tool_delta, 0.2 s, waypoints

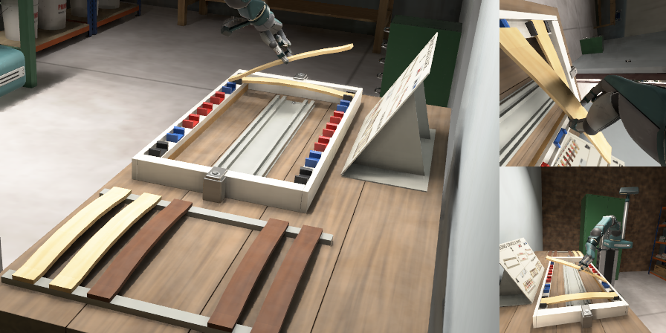R 137 492 1874, 59 78 -19, 29 1 96, 20, tips 15 23 124, 15 70 125, 6 45 63. Base. Camera 649, 3 40 92, 100 -7 0

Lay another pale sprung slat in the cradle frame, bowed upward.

R506499499498498500485t501517497i503484496m500500500 B500500500
